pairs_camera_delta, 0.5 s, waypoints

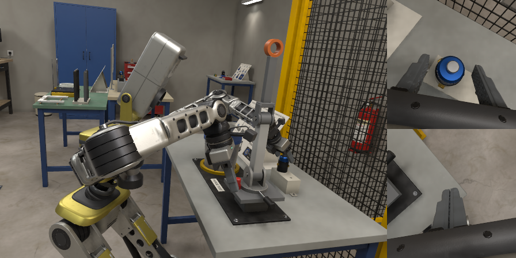R 108 154 767, 30 94 17, -24 25 -94, 0. L 385 117 1221, 52 64 56, 53 27 -81, 65. Base. Camera 538, 8 -96 -27

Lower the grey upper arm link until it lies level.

R: position x=+0 y=+0 z=+0 grip=+5 | L: position x=+1 y=+2 z=+1 grip=-40
